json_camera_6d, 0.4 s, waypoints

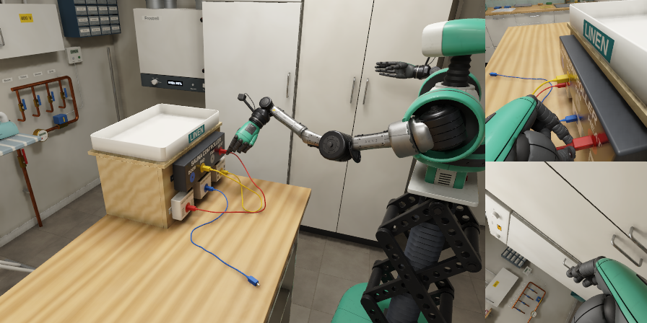R 656 -443 1568, -100 1 -1, -2 -41 91, 96, tips 15 -12 123, 21 106 124, 4 106 125, -13 107 122, -28 104 102. L -50 -40 1273, -56 69 47, 25 -40 88, 0, tips 13 -41 123, 16 -57 126, 6 -45 63, -10 -42 56, -22 -42 51. Base. Camera 1540, 1 -90 -43
{"right": {"position": [0.656, -0.443, 1.568], "rotation": [-0.001, -0.912, -0.411, -0.015, -0.411, 0.912], "gripper": 0.096, "thumb": [0.015, -0.012, 0.123], "index": [0.021, 0.106, 0.124], "middle": [0.004, 0.106, 0.125], "ring": [-0.013, 0.107, 0.122], "little": [-0.028, 0.104, 0.102]}, "left": {"position": [-0.050, -0.040, 1.273], "rotation": [-0.794, -0.606, -0.054, 0.248, -0.404, 0.881], "gripper": 0.000, "thumb": [0.013, -0.041, 0.123], "index": [0.016, -0.057, 0.126], "middle": [0.006, -0.045, 0.063], "ring": [-0.010, -0.042, 0.056], "little": [-0.022, -0.042, 0.051]}, "base": [0.000, 0.000, 0.000]}

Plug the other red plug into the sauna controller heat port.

{"right": {"position": [0.652, -0.443, 1.570], "rotation": [-0.004, -0.913, -0.409, -0.015, -0.409, 0.913], "gripper": 0.096, "thumb": [0.015, -0.012, 0.123], "index": [0.021, 0.106, 0.124], "middle": [0.004, 0.106, 0.125], "ring": [-0.013, 0.107, 0.122], "little": [-0.028, 0.104, 0.102]}, "left": {"position": [-0.054, -0.041, 1.276], "rotation": [-0.788, -0.614, -0.050, 0.260, -0.405, 0.877], "gripper": 0.000, "thumb": [0.017, -0.057, 0.117], "index": [0.020, -0.035, 0.117], "middle": [0.006, -0.045, 0.063], "ring": [-0.010, -0.043, 0.056], "little": [-0.021, -0.042, 0.052]}, "base": [0.000, 0.000, 0.000]}
